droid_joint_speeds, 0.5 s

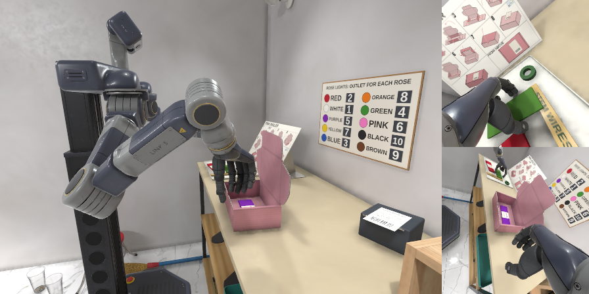R joints 94 62 -50 88 92 -110 -60, 334 -470 201, 0 0 -100, 64 77 0, 42, tips 15 18 124, 21 75 126, 4 75 126, -12 76 121, -27 77 109. L joints 68 63 -100 97 42 -51 39, 519 252 24, 0 -6 -100, -100 6 -1, 68, tips 15 -5 125, 24 -89 126, 7 -89 126, -10 -40 66, -21 -39 60. Torso joints 566. Base. Camera 220 -948 414, 20 96 -21, 98 -21 -2

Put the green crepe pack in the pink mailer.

[0.00, 0.00, 0.00, 0.00, 0.00, 0.00, 0.00, 0.57, 0.000, 0.000, 0.000, 0.000, 0.000, 0.000, 0.000, 0.000, 0.000, 0.000, 0.000, 0.000, 0.000, 0.000, 0.000, 0.00, 0.00, 0.00, 0.00, 0.00, 0.00, 0.00, 0.37, 0.000, -0.004, 0.000, 0.000, 0.008, 0.000, 0.000, 0.010, 0.000, 0.000, 0.000, 0.000, 0.000, 0.000, 0.000, 0.000, 0.000, 0.000, 0.000]
